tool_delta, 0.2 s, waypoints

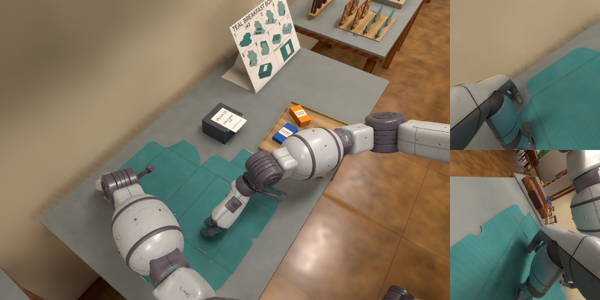R -24 922 445, -38 89 25, -58 -2 -81, 57, tips 15 5 153, 19 110 155, 8 54 85. L -344 941 524, 3 100 -2, 81 -3 -59, 30, tips 24 -23 133, 25 -93 135, 8 -54 93. Base. Camera 942, 1 79 62, 100 -1 0

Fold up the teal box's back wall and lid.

R507497521501502499485t506508501i502493501m500500496 L499508505499500500499t500500501i500500500m500500500 B500500500
